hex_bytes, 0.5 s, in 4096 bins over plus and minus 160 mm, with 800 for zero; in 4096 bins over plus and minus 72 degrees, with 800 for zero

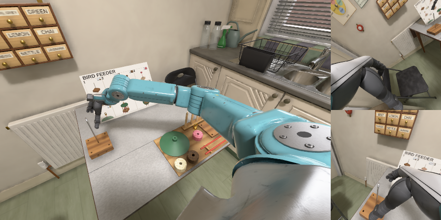R -307 398 417, -43 85 -30, -59 -1 81, 96, tips 15 -12 123, 21 106 124, 4 106 125. L -510 232 -228, 0 100 0, 70 0 -71, 96, tips 15 12 123, 21 -106 124, 4 -106 125. Base. Head -45 41. Camera 1368, 0 65 76, 100 0 0

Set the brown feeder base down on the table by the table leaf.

4358D0B927F18D7833000800800800800800800800800800800800800800800800000800800800800800800800800800800800800800800
